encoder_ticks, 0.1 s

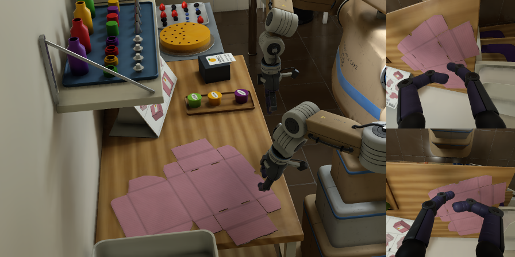R joints 113 -12 -96 78 -84 23 91, 347 8 230, 0 0 -100, 0 100 0, 0, tips 0 0 146, 0 12 108. L joints 97 59 -96 110 -66 3 46, 425 287 171, 24 -32 -92, 14 95 -29, 0, tips 0 0 146, 0 -12 108. Torso joints 527. Base. Camera 660 1454 1237, -4 -81 -59, -99 9 -6
3329,1909,955,2940,1094,2308,3080,0,0,0,146,0,12,108,3156,2717,960,3300,1303,2087,2577,0,0,0,146,0,-12,108,527,0,0,2048

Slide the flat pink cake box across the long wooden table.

3329,1909,955,2940,1094,2308,3080,0,0,0,146,0,11,108,3253,2647,869,3296,1282,2051,2744,0,0,0,146,0,-12,108,527,0,0,2048
